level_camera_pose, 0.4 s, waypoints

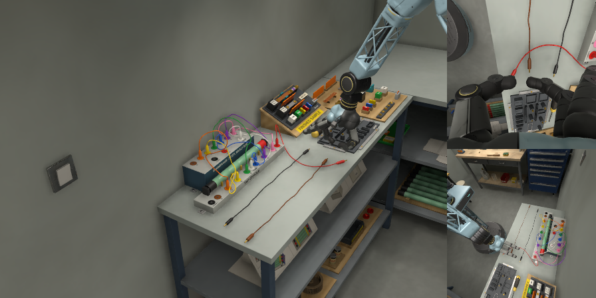R 369 995 1597, -18 98 9, -74 -19 64, 17, tips 0 -22 158, 30 123 159, 0 19 160, -30 124 157. Base. Camera 1099, -4 52 85, 100 7 0
R592749649482598509426481564017t500500500i500500500m500500500r500500500 B500500500

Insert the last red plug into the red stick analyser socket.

R593761649496600504417494556018i500503497
